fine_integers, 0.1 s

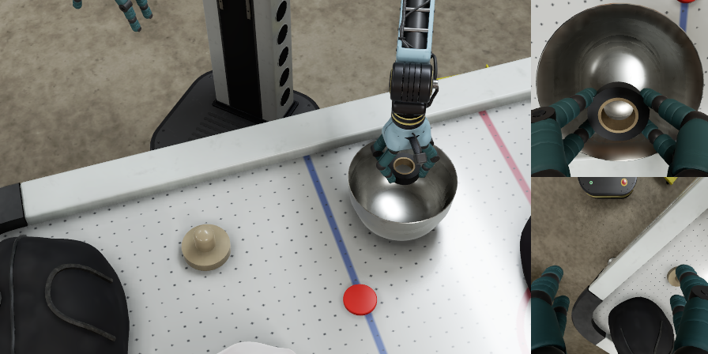R 462 86 1155, 0 0 -100, 0 100 0, 112, tips 19 -66 131, 19 66 131, -19 66 131, -19 -66 131. L 384 651 919, 5 4 -100, 64 -77 0, 41, tips 19 27 130, 19 -30 131, -19 -31 131, -19 29 131. Camera 1348 971 2264, -49 -32 -81, -49 87 -5
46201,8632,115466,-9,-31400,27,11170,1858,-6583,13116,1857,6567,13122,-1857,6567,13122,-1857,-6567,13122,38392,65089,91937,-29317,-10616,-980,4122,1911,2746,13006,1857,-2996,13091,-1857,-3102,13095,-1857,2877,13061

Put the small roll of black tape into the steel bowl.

46245,8666,115443,-10,-31407,16,11170,1858,-6583,13116,1857,6567,13123,-1857,6567,13123,-1857,-6567,13123,38487,65061,86113,-29297,-10615,-984,2634,1829,339,12200,1857,793,11471,-1857,735,11471,-1857,-820,11426
